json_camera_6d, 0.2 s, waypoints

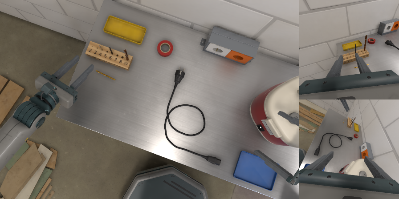R 365 106 806, -53 -47 71, 40 -87 -28, 128. L -232 -124 936, 46 -67 59, 85 53 -6, 50. Camera 1036, 0 -12 -99
{"right": {"position": [0.365, 0.106, 0.806], "rotation": [-0.751, -0.133, -0.647, 0.399, -0.872, -0.285], "gripper": 0.128}, "left": {"position": [-0.232, -0.124, 0.936], "rotation": [0.269, -0.528, -0.806, 0.847, 0.528, -0.063], "gripper": 0.050}}

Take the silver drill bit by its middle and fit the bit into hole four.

{"done": true}
